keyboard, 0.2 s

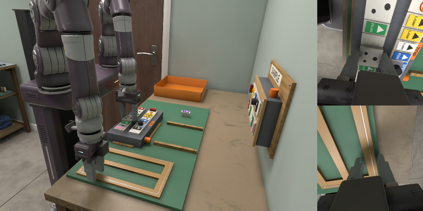R -183 446 498, 0 100 0, -33 0 -95, 33. L -118 404 799, 0 100 1, 95 0 -32, 44. Base. Camera 481, 1 40 92, 100 -3 0

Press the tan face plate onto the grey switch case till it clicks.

R> f5 x33 L> a1 f10 x10
